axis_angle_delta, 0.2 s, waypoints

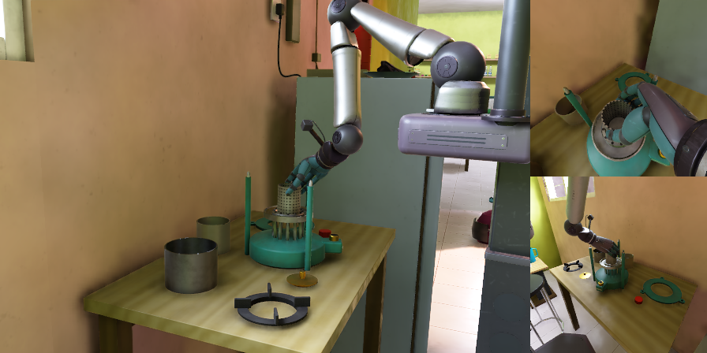R 482 -4 201, 54 30 -78, 50 -87 1, 57, tips 14 9 124, 22 79 126, 4 82 125, -13 77 122, -28 83 110. Base. Camera -120 1161 470, 50 -85 -18, -86 -51 2

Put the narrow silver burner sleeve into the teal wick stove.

position: 0.0 0.1 -0.3; gripper: 4.2; thumb: 0.2 2.6 -0.3; index: -0.1 -1.5 -0.2; middle: 0.0 -0.8 -0.1; ring: 0.0 -0.4 0.0; little: 0.0 0.0 0.0
base: 0.0 0.0 0.0
